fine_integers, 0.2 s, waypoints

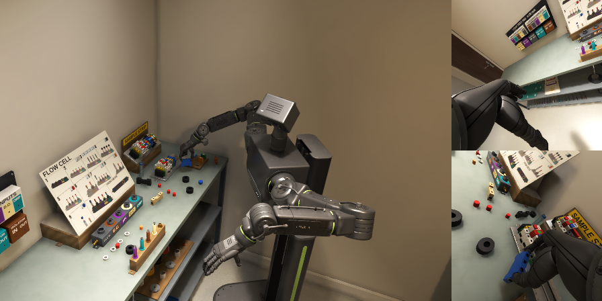R 335 -556 91, -1 0 -100, 100 9 -1, 25, tips 13 13 104, 12 64 105, 6 38 53, -8 35 48, -18 35 43. L 362 465 351, 0 0 -100, -100 0 0, 81, tips 13 10 103, 18 -89 104, 3 -90 105, -11 -90 102, -24 -88 86. Base. Camera 589 1232 1193, -22 -84 -49, -97 21 8
33484,-55598,9122,-21219,-23113,79,2541,1265,1283,10436,1199,6376,10532,567,3794,5304,-801,3455,4796,-1794,3476,4315,36165,46507,35101,22202,-22204,-18,8060,1260,1032,10331,1775,-8902,10426,334,-8951,10525,-1056,-9013,10209,-2368,-8785,8575,0,0,0

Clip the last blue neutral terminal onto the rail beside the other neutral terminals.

35130,-58493,13893,-23240,-21070,75,1060,1376,3204,10047,1463,4455,10073,570,3796,5296,-887,3533,4718,-1761,3462,4320,36143,46528,35094,22198,-22202,-15,8060,1260,1032,10331,1775,-8902,10426,334,-8951,10525,-1057,-9013,10209,-2368,-8785,8575,-6,-12,1
